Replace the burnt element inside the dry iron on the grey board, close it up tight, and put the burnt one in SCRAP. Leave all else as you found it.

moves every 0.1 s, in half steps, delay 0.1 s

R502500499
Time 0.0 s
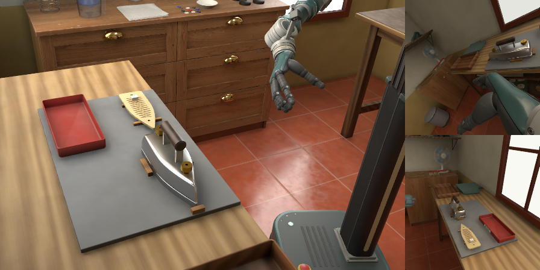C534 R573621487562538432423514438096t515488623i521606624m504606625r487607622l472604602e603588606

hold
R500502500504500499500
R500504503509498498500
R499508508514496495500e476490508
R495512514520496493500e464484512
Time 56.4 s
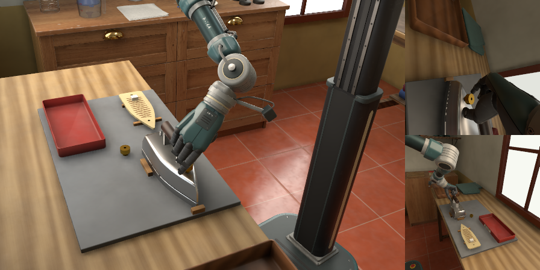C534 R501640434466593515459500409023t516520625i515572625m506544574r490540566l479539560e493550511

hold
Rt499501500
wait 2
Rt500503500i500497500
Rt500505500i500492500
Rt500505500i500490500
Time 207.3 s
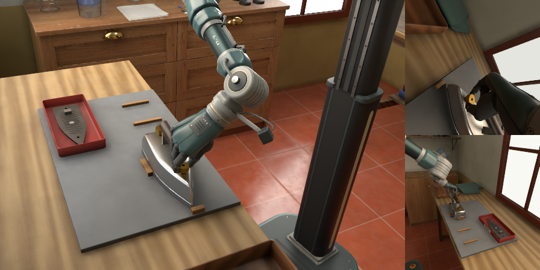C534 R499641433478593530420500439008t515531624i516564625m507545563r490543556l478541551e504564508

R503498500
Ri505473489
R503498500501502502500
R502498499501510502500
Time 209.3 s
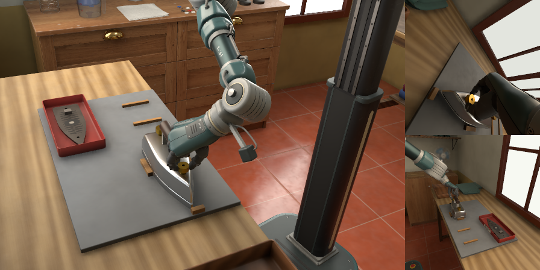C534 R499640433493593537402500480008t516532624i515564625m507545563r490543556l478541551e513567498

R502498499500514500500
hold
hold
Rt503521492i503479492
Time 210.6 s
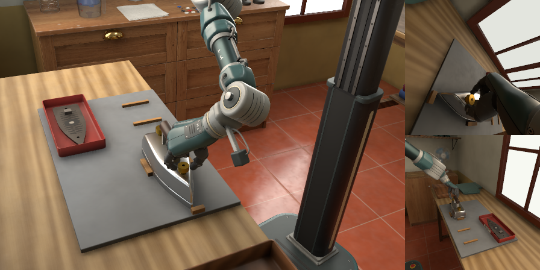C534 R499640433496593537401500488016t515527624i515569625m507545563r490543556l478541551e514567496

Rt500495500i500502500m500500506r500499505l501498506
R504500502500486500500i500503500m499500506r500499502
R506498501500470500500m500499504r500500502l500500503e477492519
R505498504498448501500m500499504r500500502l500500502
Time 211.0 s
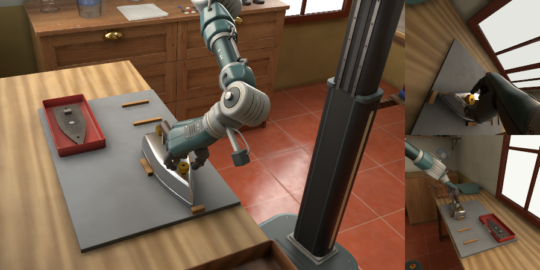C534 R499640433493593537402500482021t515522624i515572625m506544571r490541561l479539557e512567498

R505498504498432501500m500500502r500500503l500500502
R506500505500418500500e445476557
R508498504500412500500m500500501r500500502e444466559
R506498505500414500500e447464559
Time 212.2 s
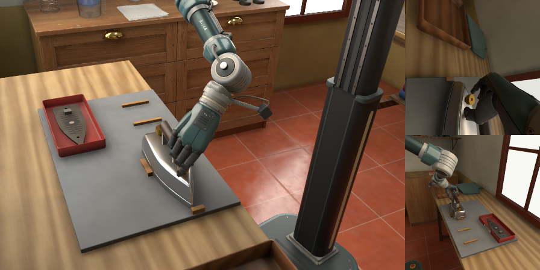C534 R499640434465593512467500406022t515521624i515572625m507543574r490540566l479539559e494556518

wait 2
R503500500500502500500
R501500502500504500500t500502500i500498500
Rt500507500i500493500
Rt500511500i500489500
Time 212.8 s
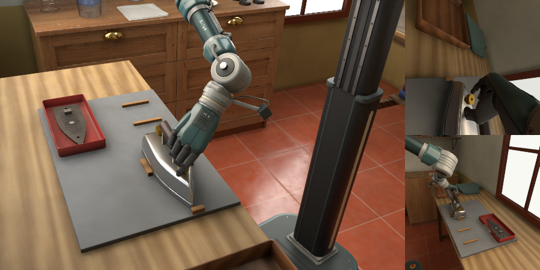C534 R499640434465593513465500406018t515524624i515570625m507543574r490540566l479539559e494556518

Rt500510500i500489500
Rt500509501i500501500
Rt501510497i502486496m500500499r500500499l500500499
Rt503524490i505472489m500500497r500500497l500500498
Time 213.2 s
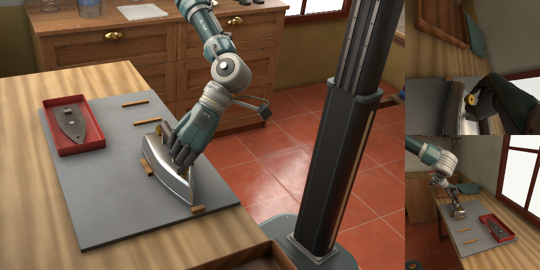C534 R499640434465593513465500406010t515530625i515567626m507544574r490540566l479539559e494556518

Rt505534483i508462481l501500497
Ri507463481m500500497r500500497
Rt505536483i508462481m500500497r500500497l501501498
Rm500500497r500500497l500500498
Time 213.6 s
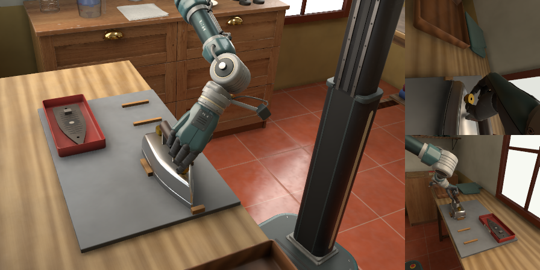C534 R499640434465593513465500406008t515531624i515564625m507544570r490540562l479540556e494556519

Rm500500497r500500497l500500498
R506500498500502500500
R506500498500508500500m500500497r500501497l500501498
R506500498500516500500
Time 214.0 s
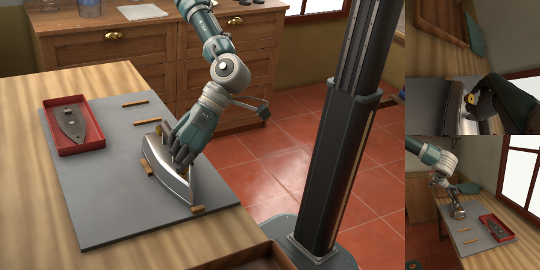C534 R499640434465593514463500407008t514532624i515564625m507544567r490540559l479540553e495557518

R506500498500522500500m500500497l500501498
R505500496500524500500m500500497r499501499
R505500496500524500500
R506500498500520500500m500501498r500501499l500501499
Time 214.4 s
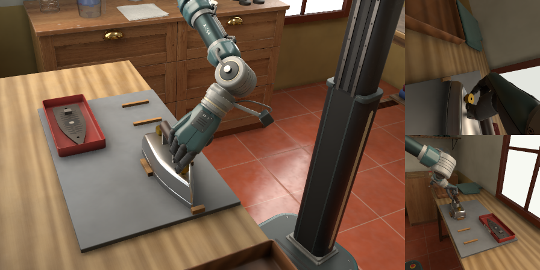C534 R499640434468593519448500414007t514532624i515564625m507544563r490541557l478541552e497559516

R506500498500514500500e507502485
hold
Rr499501499
R506498498
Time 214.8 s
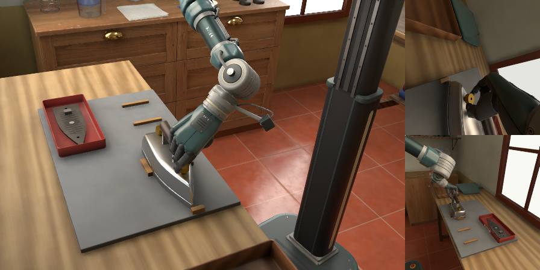C534 R499640434469593521443499418008t514532624i515564625m507545562r490542556l478542551e498560514

Rt506534484i507464483
R506500498500510500500t506532485i507466484r500501500
R505500496500520500500t506531486i507467485
R505500496500526500500i506468485
R505500496500526500500t505530487i506469486
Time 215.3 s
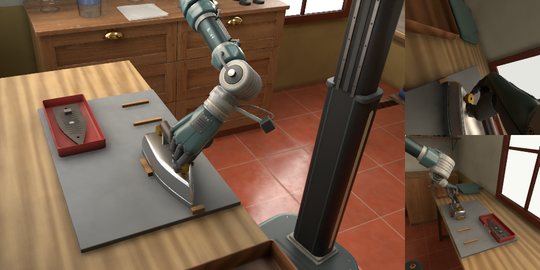C534 R499640434471593524436499423008t514531624i515564625m507545562r490543556l478542551e500561512

R505500496500526500500
R505500496502524499500
R505500496502516499500t505529488i506470487
hold
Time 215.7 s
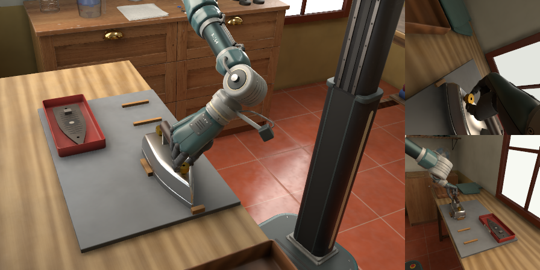C534 R499640434476593529424500435008t514531624i515564625m507545562r490543556l478542551e503564509

hold
hold
R505500496500510500500
R503500498500520500500
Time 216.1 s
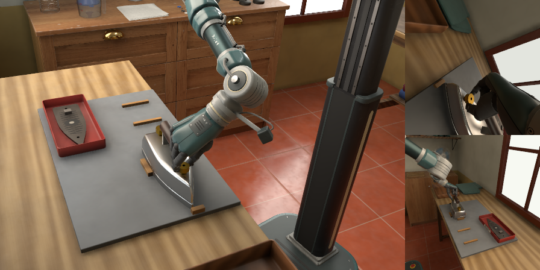C534 R499640434476593530421500438008t514531624i515564625m507545562r490543556l478542551e504564508

R503500498500526500500e515504479
R503500498500526500500
R502500496500526500500
R502498496500526500500
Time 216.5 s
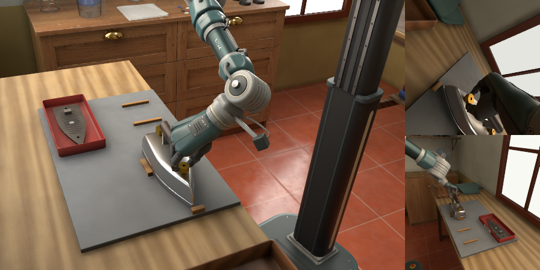C534 R499640434482593533412500453008t514531624i515564625m507545562r490543556l478542551e507565504

hold
R503500498500506500500
hold
hold
R503500498500512500500
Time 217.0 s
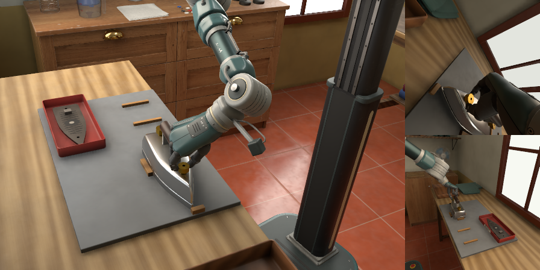C534 R499640434485593534408500460008t514531624i515563625m507545562r490543556l478542551e508566503

R503500498500522500500
R503500498500528500500
R502500496500528500500
R500500497500528500500
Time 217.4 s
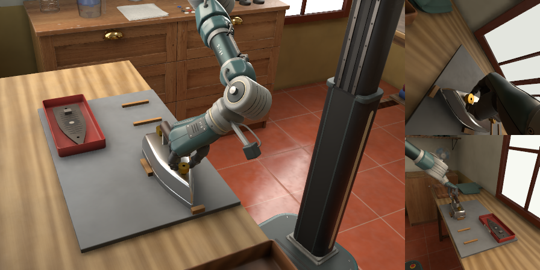C534 R499640433490593536403500474008t514531624i515564625m507545562r490543556l478542551e512567499

R502498499500526500500
R502500499500516500500
hold
Rt506526489i505474489
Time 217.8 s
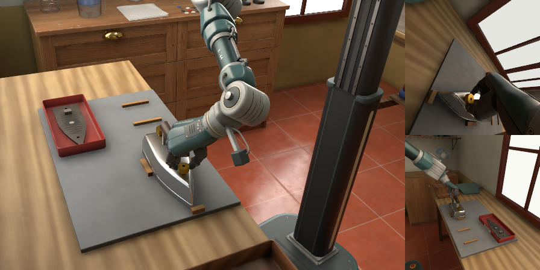C534 R499640433495593537401500488008t514531624i515564625m507545562r490543556l478542551e514567497

Rt506529488i505471488
hold
Rt503517495i503483495
Rt500502500i499498500
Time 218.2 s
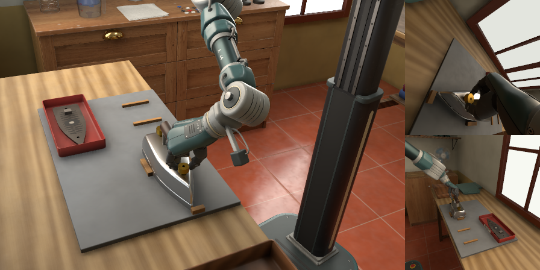C534 R499640433495593537401500488008t516531624i517564626m507545562r490543556l478542551e514567497

Rt499499500i499501500
R503500500t499499499i499501499
Rt500499499i500501499
Rt501498500i500502500
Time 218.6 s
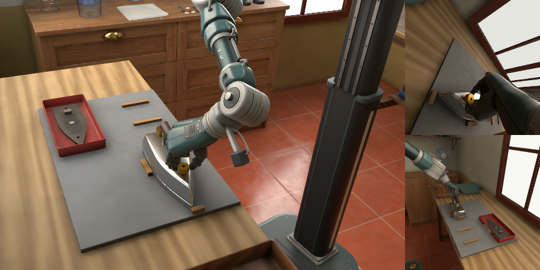C534 R499640433495593537401500488012t514529624i515567625m507545562r490543556l478542551e514567497

Rt500495500i500504500m500499504r500499502l500499501
Rm500498507r500500504l501498505
Ri500501500m499499509r500499503l500499503
Rt500499501r500498506l501498505
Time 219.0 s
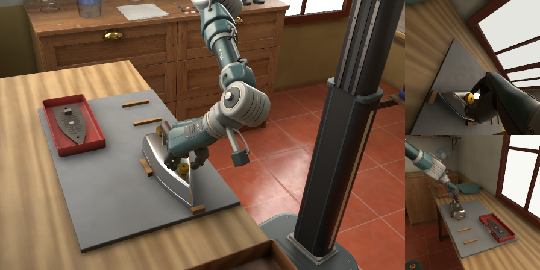C534 R499640433495593537401500488018t515524624i515570625m507543569r490542559l478540554e514567497

R501500502500494500500t501497501i500502500m500500502r500498505l500499504
R503498500500482500500m500500502r500500503l501499504e484494512
R506498501498464501500m500500502r500500502
R507498502498446501500t500499500m500500502r500500502
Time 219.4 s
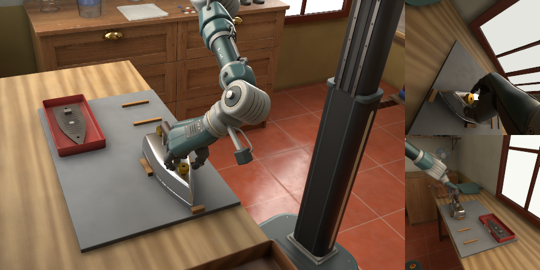C534 R499640433490593536403500475021t515521625i515572625m506543573r490541564l479539559e511567499

R505498504500430500500m500501502l500500501e452482550
R505498504500416500500
R506498505500412500500
R508500507500418500500e450464557
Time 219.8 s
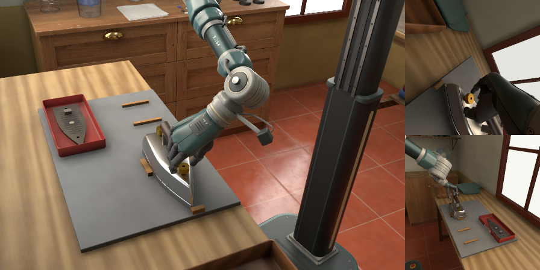C534 R499640434472593526431500427022t515521625i515573625m506544574r490541566l478539560e501562511

R505498504499432498500e459464542
R504498502499452498500
R503500500500472500500
R504500499500488500500
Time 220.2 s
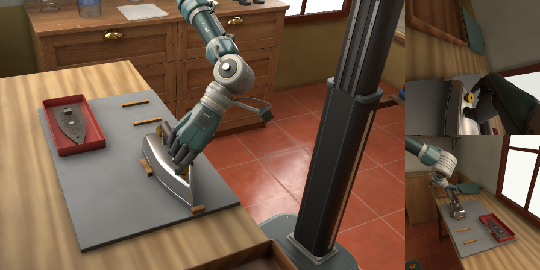C534 R499640434465593514462500407022t515521625i515573625m506544574r490541566l478539560e495557518

hold
hold
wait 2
R500500497500502500500
R501502494500504500500t500504500i500497500
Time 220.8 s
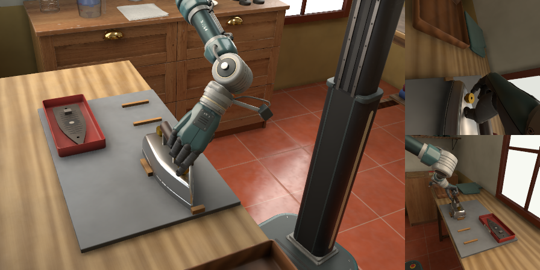C534 R499640434465593513464500407022t515521625i515573625m506544574r490541566l478539560e495557518

R504502495t500509500i500492500
Rt500513500i501488500
Rt500511500i501488500
Rt500507498i501492498m500500499l501500499
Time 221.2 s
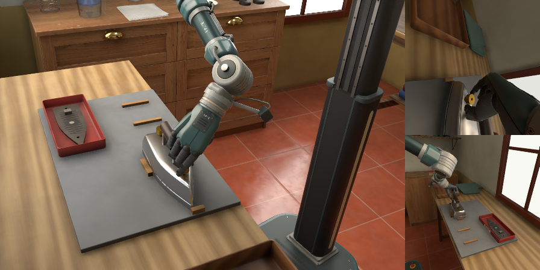C534 R499640433465593514462500407011t515529625i515566626m506544574r490541566l478539560e495557517

Rt502520491i503479491m500500497r500500497l501500498
Rt504533484i506467483l501500497
Rt504535483i506465482m500500497r500500497
Rt505536483i507464482m500500497r500500497l501500497
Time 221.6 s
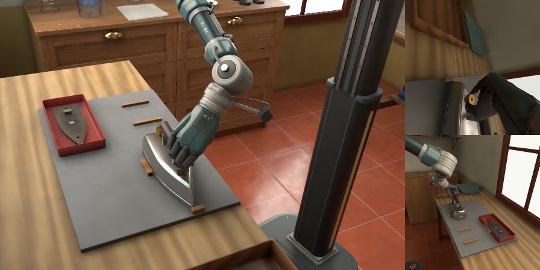C534 R499641433466593514462500407008t515531624i515564625m506544572r490541563l479539557e495557517

Rm500500497
R504498499500502500500m500500497r500500497l500500498
R504498499500510500500m500500497r500500497l500500498
R504498499500518500500
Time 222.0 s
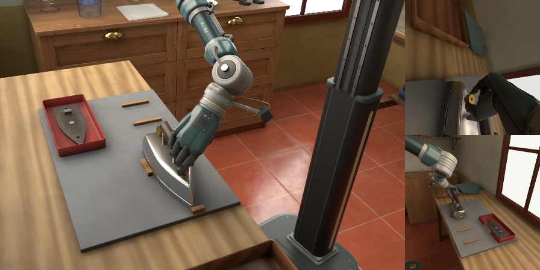C534 R499641433466593514461500408008t515532624i516564625m507544568r490540560l479539554e496558517

R503498498500522500500m500500497r500501497l500501498
R503498498500522500500
R502498499501522502500m500500497e510506480
R502498499501522502500
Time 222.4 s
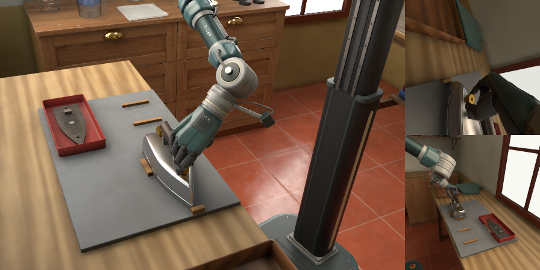C534 R499641433468593519448500415008t515532624i516564625m507544565r490541557l479540552e498560514

R502498499500514500500m500501498r499501499l500501499
hold
hold
R502498499501510502500
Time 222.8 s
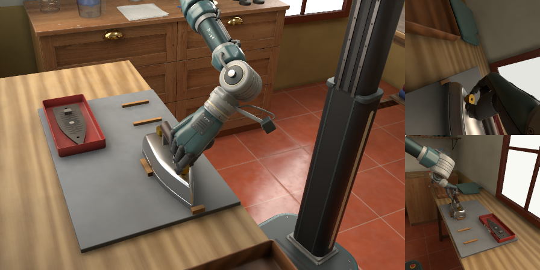C534 R499641433470593522441500419008t515531624i516564625m507545562r490542556l478541551e499561513

R502498499501520502500t504534484i506466484r500501500l500501500
R503498498500524500500t504533485i506468485
R502498499500524500500t504532486i506469486
R502498499500524500500t504531487
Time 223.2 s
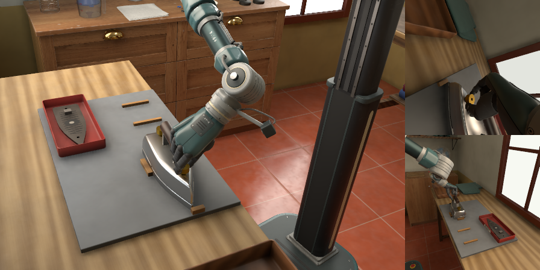C534 R499641433473593525431500428008t515531624i515564625m507545562r490543556l478542551e502563510

R502498499500524500500t504530487i506470487
hold
R502498499501506502500
hold
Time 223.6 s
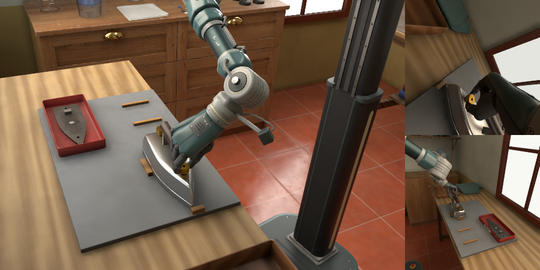C534 R499641433477593529422500437008t515531624i515564625m507545562r490543556l478542551e504564508

hold
R502498499500510500500
R502498499500520500500e511500482
R502498499500526500500t504529488i506471487
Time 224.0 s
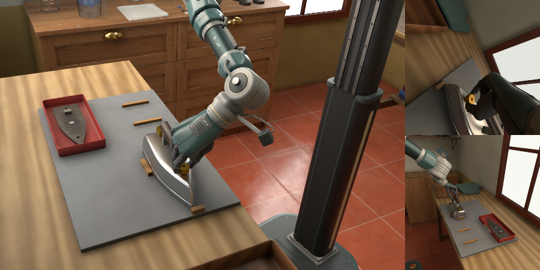C534 R499641433478593530419500441008t515531624i515564625m507545562r490543556l478542551e505565506

R502498499500526500500
R502498499500526500500
R502498499500524500500
R502498499501516502500
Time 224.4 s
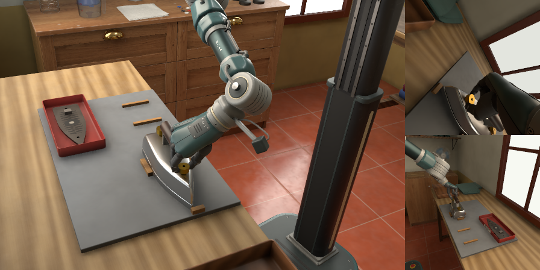C534 R499641433483593533411500455009t515531624i515564625m507545562r490543556l478542551e508565503

hold
hold
R502498499500510500500
R502498499500520500500
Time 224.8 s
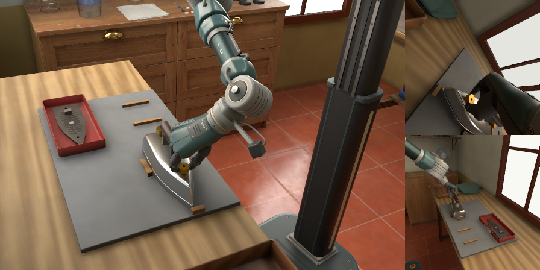C534 R499641433485593535408500462009t515531624i515564625m507545562r490543556l478542551e510566501

R502498499500526500500
R500498500500526500500
R500498500500526500500
R500498500500526500500
